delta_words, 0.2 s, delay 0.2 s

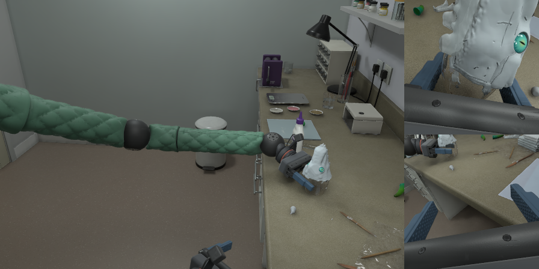R 95 570 557, 73 21 65, 67 0 -74, 110. L 368 604 920, 58 26 -77, -80 0 -60, 75. Camera 650, 0 43 90, 100 0 0

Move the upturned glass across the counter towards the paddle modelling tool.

R right 0 L left 4 up 7 near 7 tipaway 0 close 10
